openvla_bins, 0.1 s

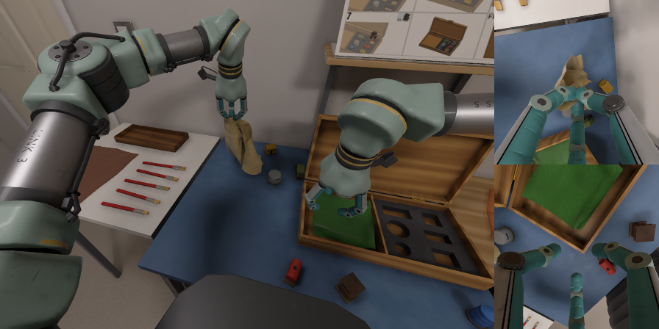R 187 85 451, 5 65 76, -26 74 -62, 46, tips 0 -31 146, 27 15 147, -27 15 147. L -48 -156 628, -4 52 85, -6 -85 52, 0, tips 0 6 148, 6 -3 148, -10 -4 147. Base. Head 15 40. Camera 527, 0 -76 -65

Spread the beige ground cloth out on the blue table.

128 128 128 128 128 128 82 128 128 128 128 128 128 128 128 128 131 127 110 123 129 129 31 128 128 128 128 128 128 128 128 128 128 128 128 128 128
